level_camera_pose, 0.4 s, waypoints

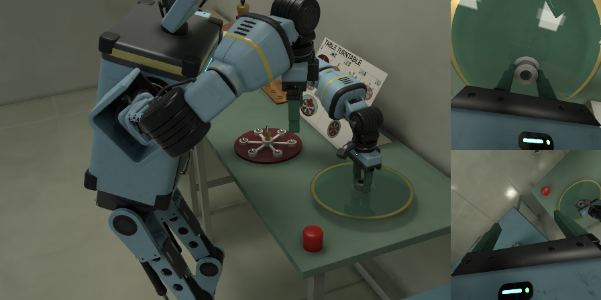R 111 513 1016, 0 100 0, 17 0 99, 110. L 337 921 1339, 0 100 -1, -33 1 94, 43. Base. Camera 976, -4 50 86, 100 7 0
R528628504500600500517500599110 L584730585500600499467501594043 B500500500

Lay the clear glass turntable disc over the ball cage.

R527628504 L572713595500600499467501594033
